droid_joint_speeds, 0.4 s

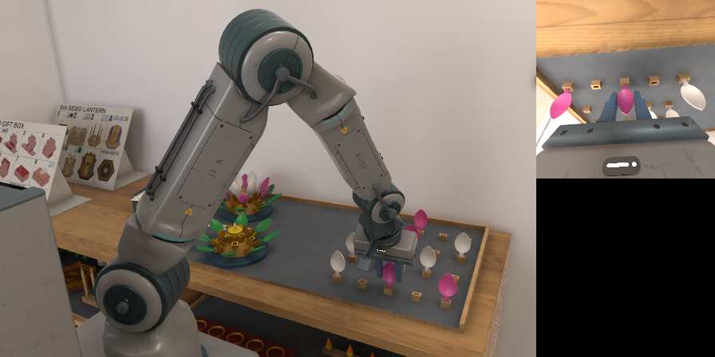R joints 72 27 38 124 1 14 -44, 467 -256 55, 43 1 -90, -4 100 0, 28. Torso joints 463. Base. Camera -364 -496 568, 80 50 -33, 51 -86 -5

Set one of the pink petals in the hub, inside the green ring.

[0.13, -0.16, 0.14, -0.05, 0.08, 0.21, -0.02, 0.78, 0.000, 0.000, 0.000, 0.000]
